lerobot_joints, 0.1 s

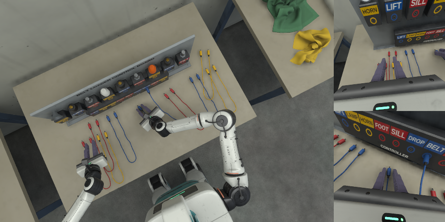R joints 99 21 -122 99 -139 46 90, 605 -31 17, 67 23 -71, 32 -95 0, 26. L joints 126 64 -125 128 -123 60 74, 534 270 154, 71 0 -71, -1 -100 0, 26. Torso joints 305. Base. Camera 389 -86 1284, 10 -6 -99, -46 -89 0
{"right_j1.pos": 99.5, "right_j2.pos": 20.9, "right_j3.pos": -122.2, "right_j4.pos": 99.3, "right_j5.pos": -139.2, "right_j6.pos": 45.8, "right_j7.pos": 90.0, "right_grip.pos": 20, "left_j1.pos": 125.9, "left_j2.pos": 63.6, "left_j3.pos": -125.0, "left_j4.pos": 127.7, "left_j5.pos": -122.9, "left_j6.pos": 60.1, "left_j7.pos": 73.9, "left_grip.pos": 21, "t1.pos": 305.3, "forward.pos": 0.0, "left.pos": 0.0, "turn_left.pos": 0.0}

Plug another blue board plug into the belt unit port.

{"right_j1.pos": 99.5, "right_j2.pos": 20.9, "right_j3.pos": -122.2, "right_j4.pos": 99.3, "right_j5.pos": -139.2, "right_j6.pos": 45.8, "right_j7.pos": 90.0, "right_grip.pos": 0, "left_j1.pos": 125.9, "left_j2.pos": 63.6, "left_j3.pos": -125.0, "left_j4.pos": 127.7, "left_j5.pos": -122.9, "left_j6.pos": 60.1, "left_j7.pos": 73.9, "left_grip.pos": 21, "t1.pos": 305.3, "forward.pos": 0.0, "left.pos": 0.0, "turn_left.pos": 0.0}
